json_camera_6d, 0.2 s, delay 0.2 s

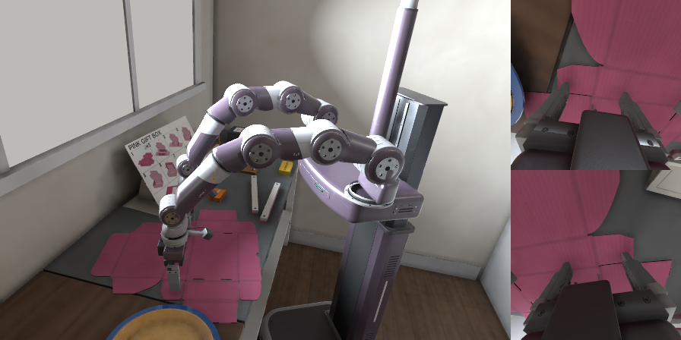R -234 193 1162, -5 92 38, -6 -38 92, 94. L -223 295 955, -6 86 50, -5 -50 86, 94. Base. Camera 1529, 7 -90 -44
{"right": {"position": [-0.234, 0.193, 1.162], "rotation": [-0.997, -0.024, -0.076, -0.061, -0.382, 0.922], "gripper": 0.094}, "left": {"position": [-0.223, 0.295, 0.955], "rotation": [-0.997, -0.025, -0.069, -0.047, -0.503, 0.863], "gripper": 0.094}, "base": [0.000, 0.000, 0.000]}

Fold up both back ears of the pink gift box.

{"right": {"position": [-0.235, 0.208, 1.168], "rotation": [-0.996, -0.031, -0.080, -0.062, -0.380, 0.923], "gripper": 0.094}, "left": {"position": [-0.224, 0.309, 0.962], "rotation": [-0.997, -0.031, -0.073, -0.047, -0.503, 0.863], "gripper": 0.094}, "base": [0.000, 0.000, 0.000]}
